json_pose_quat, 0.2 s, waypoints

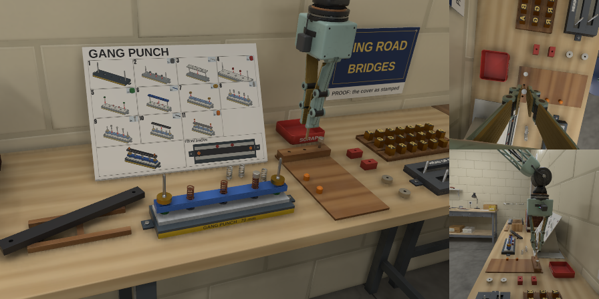R 953 89 119, 0 0 -100, -100 0 0, 14. Camera 142 645 533, 81 -33 -48, -35 -94 6
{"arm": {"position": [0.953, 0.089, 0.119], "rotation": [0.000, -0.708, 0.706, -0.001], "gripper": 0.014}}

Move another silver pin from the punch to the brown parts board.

{"arm": {"position": [0.954, 0.089, 0.101], "gripper": 0.000}}
